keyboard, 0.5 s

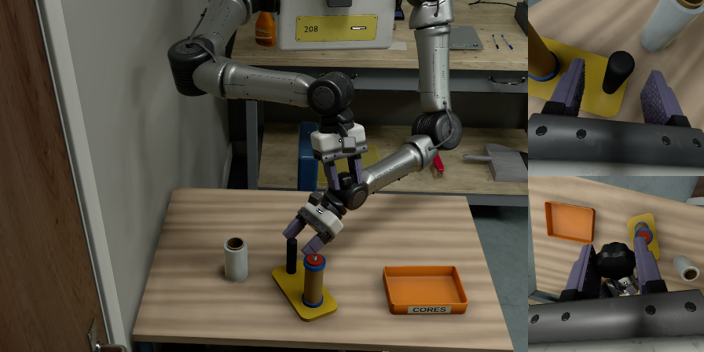R 155 765 1053, 18 93 -32, -94 7 -33, 38. L 77 1048 1185, -70 52 -49, -58 0 82, 62. Base. Camera 2004, 0 58 81, 100 1 0

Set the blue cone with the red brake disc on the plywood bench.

R> d25 r83 s13 k9 e10 l7 x6 L> d26 r72 s42 i9 q10 l9
